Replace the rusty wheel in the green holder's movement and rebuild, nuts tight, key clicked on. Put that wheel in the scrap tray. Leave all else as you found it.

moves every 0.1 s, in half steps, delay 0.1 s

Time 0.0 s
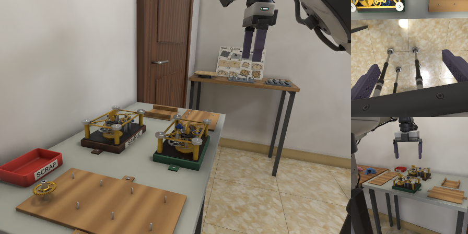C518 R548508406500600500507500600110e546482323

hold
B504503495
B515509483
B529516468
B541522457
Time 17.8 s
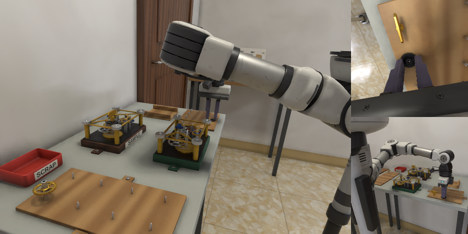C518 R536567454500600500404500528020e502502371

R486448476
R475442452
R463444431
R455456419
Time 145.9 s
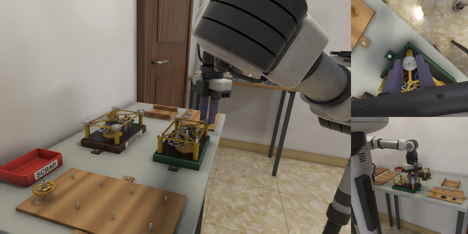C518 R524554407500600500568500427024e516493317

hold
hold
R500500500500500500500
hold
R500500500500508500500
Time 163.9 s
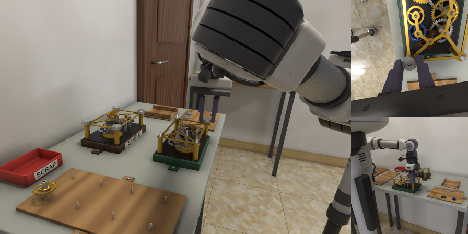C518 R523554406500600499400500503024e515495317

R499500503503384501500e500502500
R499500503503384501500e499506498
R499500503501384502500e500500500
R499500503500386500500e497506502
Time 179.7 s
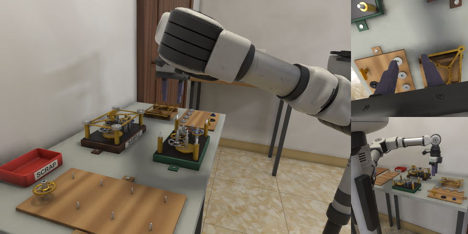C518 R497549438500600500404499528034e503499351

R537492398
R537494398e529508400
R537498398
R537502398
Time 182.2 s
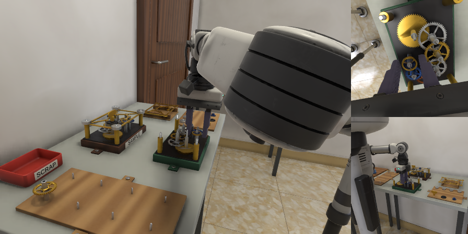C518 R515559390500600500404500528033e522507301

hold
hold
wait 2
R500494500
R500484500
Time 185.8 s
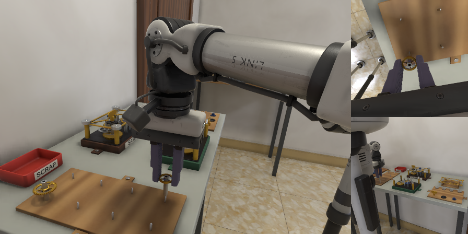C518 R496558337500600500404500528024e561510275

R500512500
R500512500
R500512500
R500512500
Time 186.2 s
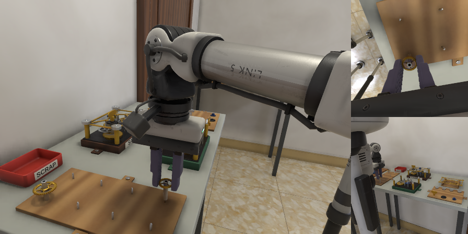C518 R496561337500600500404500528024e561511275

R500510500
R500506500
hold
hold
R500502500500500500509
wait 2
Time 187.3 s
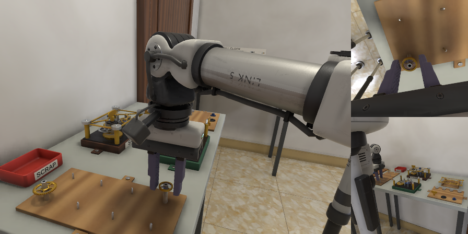C518 R496563337500600500404500528033e561512274

R500474500
R504460509500498500482
R510458529500492500500
R517462554500482500500
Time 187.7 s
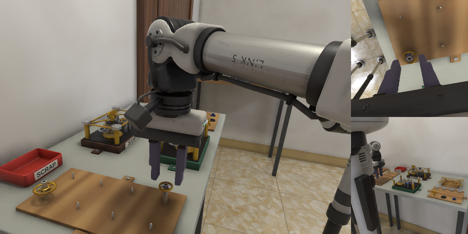C518 R497557338500600500404500526033e561509275

R524468578500472500500
R530474594500464500500
R533478598500458500500
R534482600502456499500
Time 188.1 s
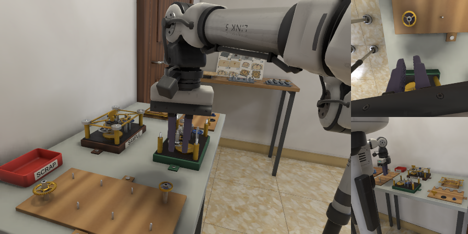C518 R502550355500600499400500504015e554501280

R532488601502454499500e437474545
R531492600502454499500e429484553
R532496601503456501500e423496557
R533500598501462502500e417508563
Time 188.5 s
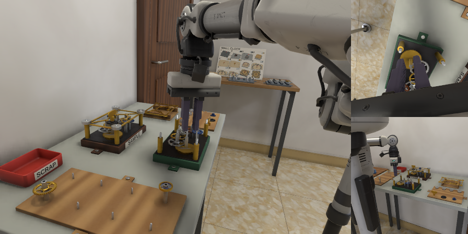C518 R509548377500600500404500471015e540493290

R530510591500470500500e420516567
R524516575502478499500e441506559
R515520550
R507518524
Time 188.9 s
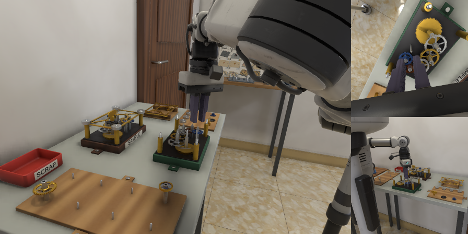C518 R515550395500600500412500453015e524494304

R503510508
R501502502500498500500
hold
hold
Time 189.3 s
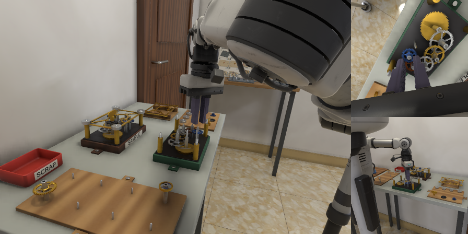C518 R516552397500600500413500452015e522494307

hold
R500514500
R502526499
R502530499
R500524500
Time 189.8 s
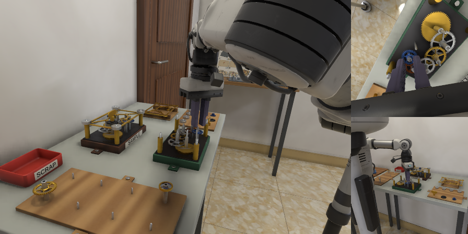C518 R516555397500600500413500452015e522495307

R501514502
hold
hold
R500500500500500500491
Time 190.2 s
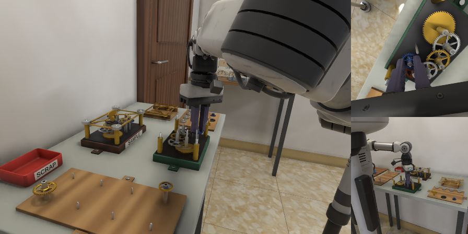C518 R516558397500600500412500452015e521496307

hold
hold
hold
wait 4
R500494500
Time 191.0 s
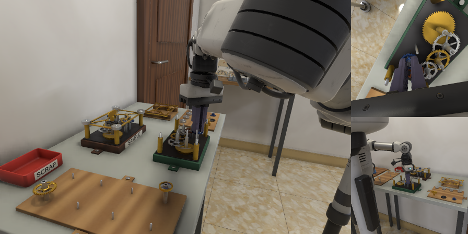C518 R516558397500600500412500452008e521496307

R500484500
R500470500
R500460500
R500448500
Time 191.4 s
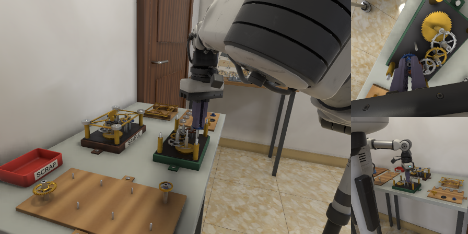C518 R516554397500600500412500452008e522495307

R498442494
R491448470
R481460440
R472476415
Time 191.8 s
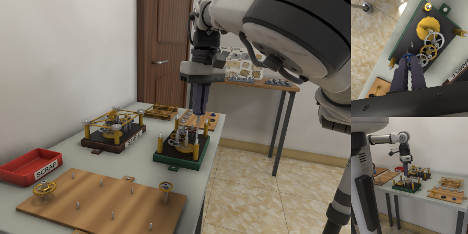C518 R515542392500600500412500452008e525491305

R467490402
R465502395
R467508394
R467512394e571526445
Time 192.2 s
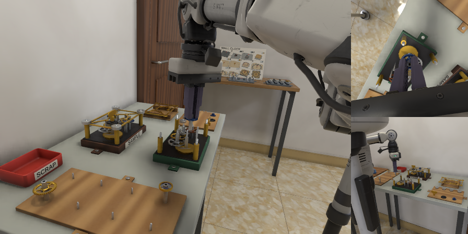C518 R508541371500600500412500452008e538498290

R465514395e576506456
R465514395e567510464
R466518397e565504471
R466522397e564496476
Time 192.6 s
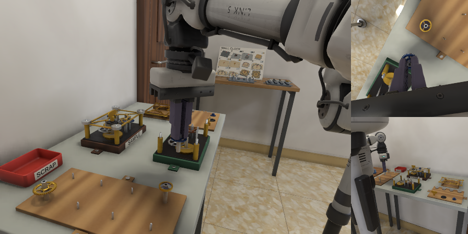C518 R501544349500600500412500452008e553502280

R469524398
R470528402
R470530414
R478530440
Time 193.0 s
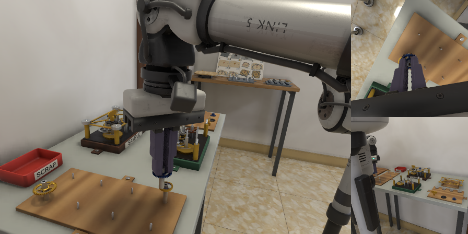C518 R494549327500600501412500452008e564505275

R488526465
R494514485
R499504496
hold
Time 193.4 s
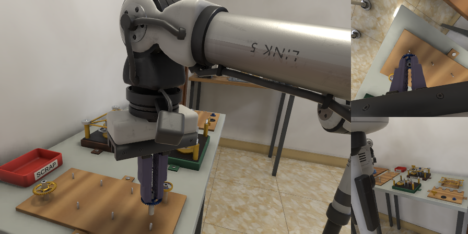C518 R491554320500600500412500452008e567509273

hold
hold
R499510503
R499522503
R500526500
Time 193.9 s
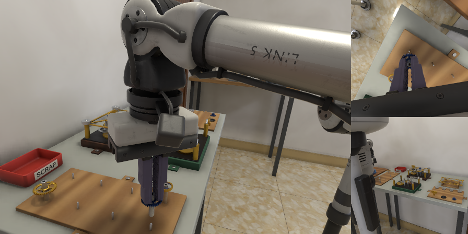C518 R491555321500600500412500452008e567509273

R500522500
R500520500
R500518500
R500516500
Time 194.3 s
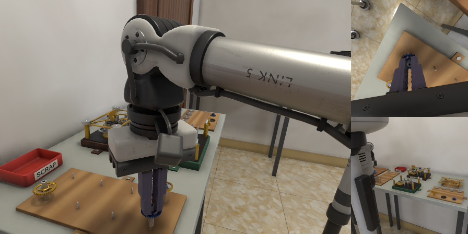C518 R491560321500600500412500452008e567512273

R500514500
hold
R500502500
hold
hold
R500502500500500500507
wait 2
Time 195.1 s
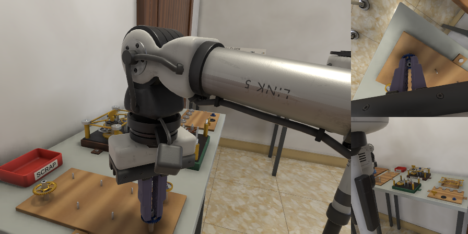C518 R491562321500600500412500452008e567513272

hold
hold
hold
R500492500
R500476500
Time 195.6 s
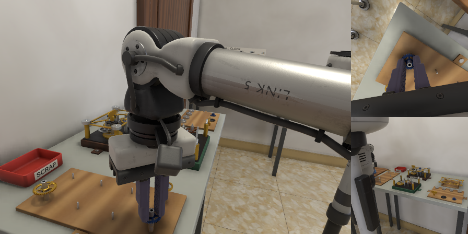C518 R491562321500600500412500452015e567513272

R502464511500508500500
R510464532500520500500
R515470558500538500500
R521474580500558500500
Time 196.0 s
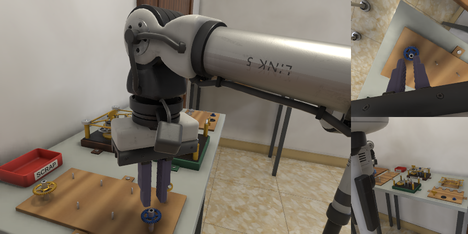C518 R492556324500600500409500458015e566510273

R524478592500574500500
R526482599499586498500e450476522
R524484600499594498500e446470527
R525486601500600500500e438486530
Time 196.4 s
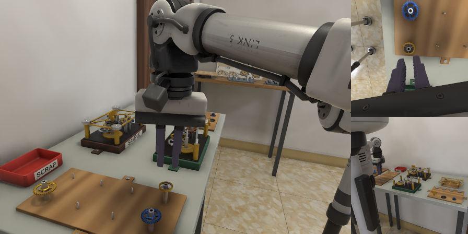C518 R497551342500600500400500509015e557507277

R526490599502602499500
R525490597502604499500
R526492599500602500500e432480549
R527494600500600500500e433472555
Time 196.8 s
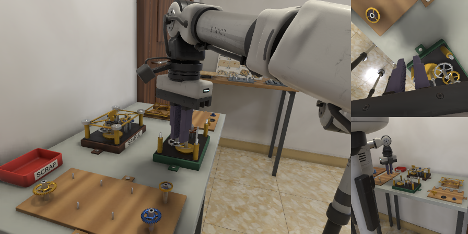C518 R503548364500600500434500575015e542506284

R527496600500594500500
R525500601502586499500
R525506597502572499500
R525510590500558500500
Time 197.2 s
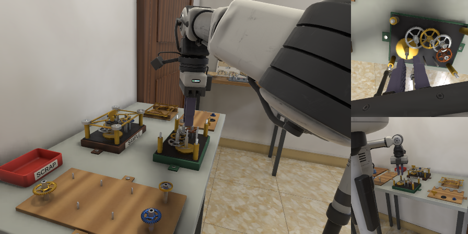C518 R508548385500600500498500600015e526504298

R519516571500538500500
R511520545500516500500
R505518521
R503508508
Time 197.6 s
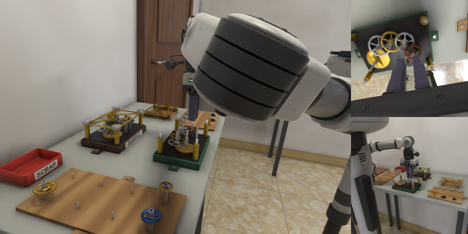C518 R512551401500600499528500596015e515505312

hold
hold
hold
hold
R498508501
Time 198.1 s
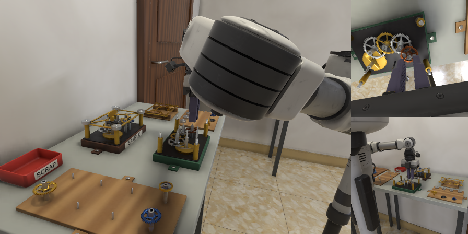C518 R513552402500600500528500596015e514505312

R498518501
R498524501
R500528500
R500524500
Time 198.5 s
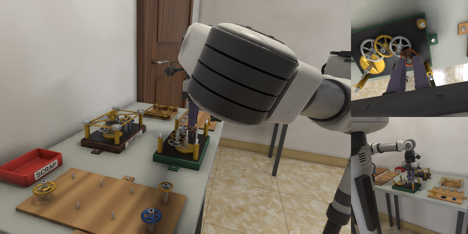C518 R512556402500600500528500596015e514506312

R500518500
hold
hold
hold
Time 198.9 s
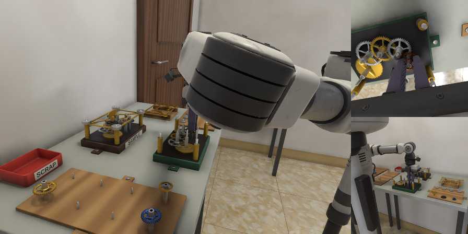C518 R513559402500600500528500596015e514508312

R500500500500500500492
hold
hold
hold
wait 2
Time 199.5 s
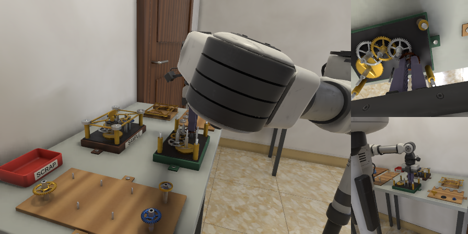C518 R512559402500600500528500596008e514508312

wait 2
R498492501
R498484501
R500472500
R500460500
R500448500
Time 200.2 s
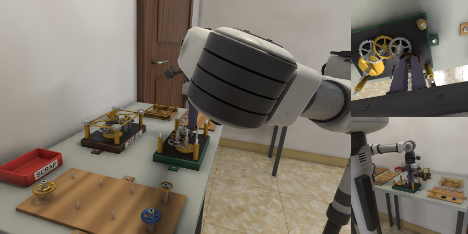C518 R512556402500600500528500596008e514507312

R494442499
R471452486500498500500
R444468470500496500500
R421484459500494500500
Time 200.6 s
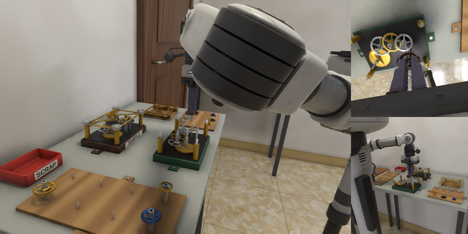C518 R510545401500600500527500596008e515502312

R411494454500494500500e522488475
R405500453500492500500e524474479
R405500453498492501500e515482487
R407504452498492501500
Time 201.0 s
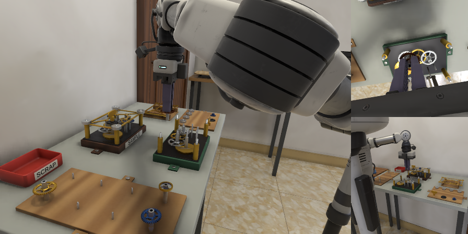C518 R492542391501600500523500597008e519501307

R407506452499490503500
R407506452501490502500
R407508452500490500500
R406510455498490501500
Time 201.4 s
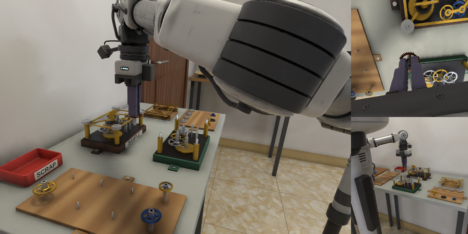C518 R472543381500600500516499599008e519502307

R406510455498490501500
R406512455499490503500
R407514452499492503500
R406516455498492501500
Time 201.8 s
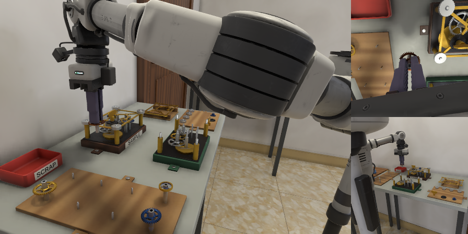C518 R451545371501600500509500600008e516504311

R409518455498492501500
R414522459
R424524462499496503500
R444524475
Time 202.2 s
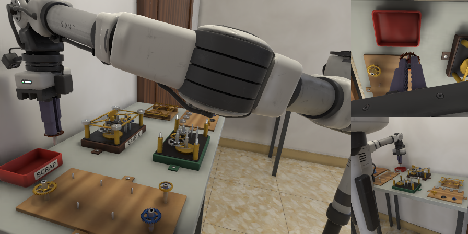C518 R432549361501600500504500600008e510507319

R467522486
R485514496
hold
hold
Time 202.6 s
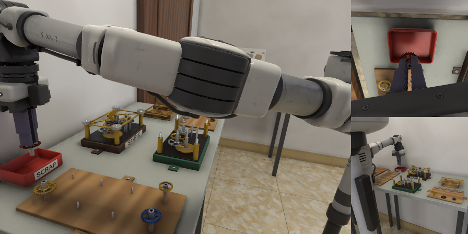C518 R424554357500600500502500600008e507509325

R500500500
hold
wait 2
R499510506
R498518511
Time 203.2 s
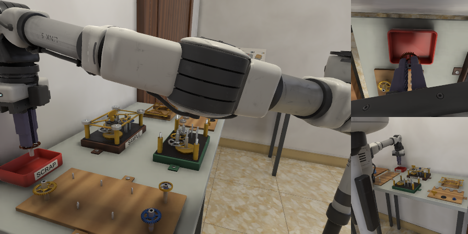C518 R424554357500600500502500600008e507509324

R498526508
R499528503
R500530500
R500528500
